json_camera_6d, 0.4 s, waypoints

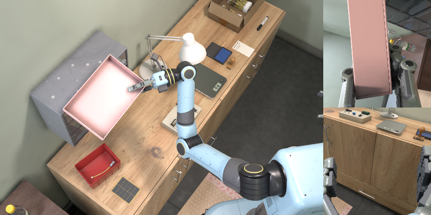R 809 -16 1849, -98 -15 11, 18 -92 34, 104. L -121 -68 1365, -94 32 -9, -6 13 99, 2. Camera 1720, 4 -49 -87
{"right": {"position": [0.809, -0.016, 1.849], "rotation": [-0.056, -0.350, -0.935, 0.180, -0.925, 0.335], "gripper": 0.104}, "left": {"position": [-0.121, -0.068, 1.365], "rotation": [-0.327, -0.939, 0.106, -0.055, 0.131, 0.990], "gripper": 0.002}}

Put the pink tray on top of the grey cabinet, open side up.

{"right": {"position": [0.809, -0.015, 1.849], "rotation": [-0.055, -0.349, -0.935, 0.180, -0.925, 0.335], "gripper": 0.104}, "left": {"position": [-0.175, -0.146, 1.396], "rotation": [-0.230, -0.856, 0.462, 0.122, 0.446, 0.887], "gripper": 0.000}}
